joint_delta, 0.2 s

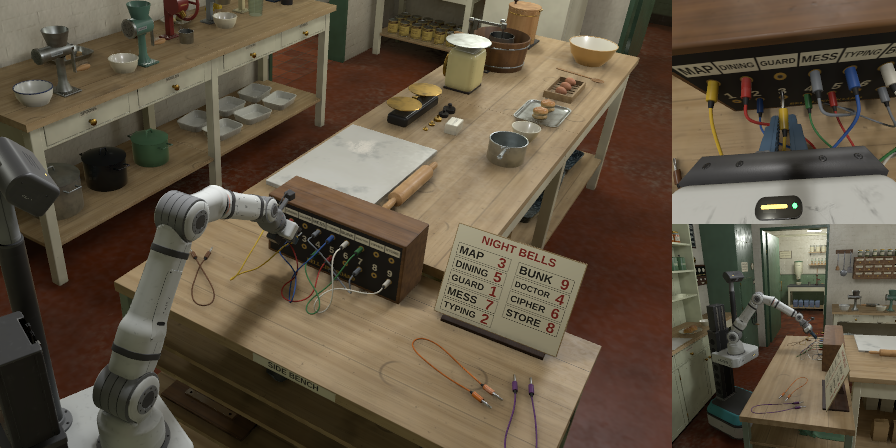R joints -27 30 91 -11 20 16, 702 305 137, 60 22 -77, 35 -94 0, 13. Torso joints 390. Base. Camera -282 -1109 1297, 53 65 -54, 80 -60 6

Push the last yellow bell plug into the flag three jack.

R501519509484473517488
